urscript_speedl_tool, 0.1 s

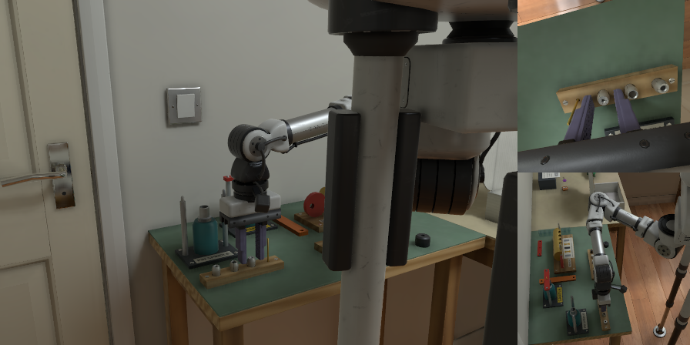R -20 382 824, 0 100 -1, -88 -1 -48, 28. Base. Camera 420, 0 25 97, 100 1 0

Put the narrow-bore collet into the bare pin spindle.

speedl(in_tool([-0.006, 0.000, 0.006, 0.00, 0.00, 0.00]), a=5)
rq_move(189)
set_base([0.000, 0.000, 0.00])
